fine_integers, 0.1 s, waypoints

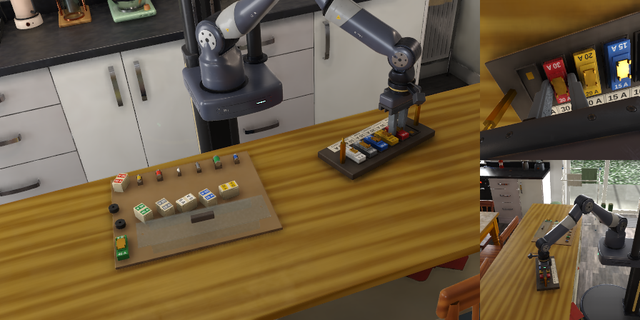R 511 372 43, 1 0 -100, 27 -96 0, 25. Base. Camera 1523 -341 823, -79 20 -58, 30 95 -9
51125,37230,4276,31114,4228,112,2482,0,0,0

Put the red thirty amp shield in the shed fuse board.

51130,37299,4562,31055,4201,82,10,56,-9,-1
